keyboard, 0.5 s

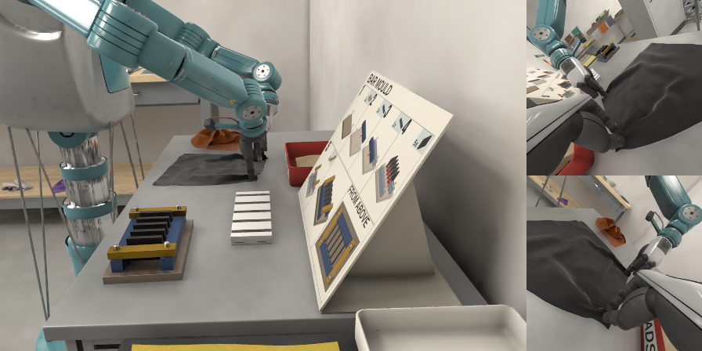R -39 368 1042, 0 100 0, 12 0 99, 0, tips 15 37 125, 17 51 126, 6 43 64. L -19 368 1184, -1 100 0, 8 0 100, 0, tips 14 -39 125, 17 -53 126, 6 -44 67. Base. Camera 383, -1 34 94, 100 3 0

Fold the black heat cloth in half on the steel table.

R> a2 r10 k1 l2 middle 0 1 -1 L> a1 r9 l2 middle 0 -1 -4
